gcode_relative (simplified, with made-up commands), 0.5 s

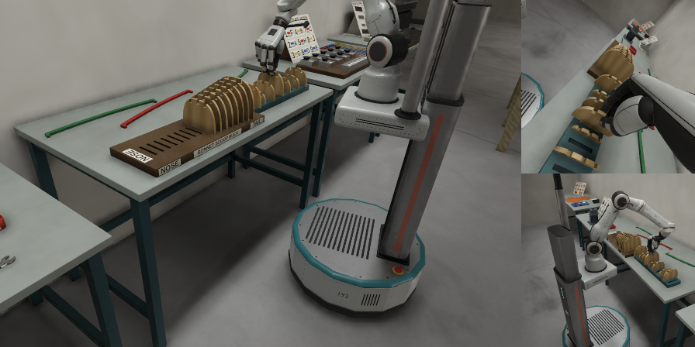R 546 -130 945, 0 0 -100, 23 97 0, 3, tips 21 55 176, 34 78 178, 9 79 178, -14 57 87, -30 56 78. Base. Camera 26 1444 1381, 28 -81 -51, -93 -36 6

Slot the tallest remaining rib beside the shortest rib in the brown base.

G91 G1 X1.6 Y9.6 Z79.4 A0.0 B0.0 C0.0 S0.4
M100 (ring) 0.2 1.6 -5.1
M100 (little) -1.1 1.8 -4.3
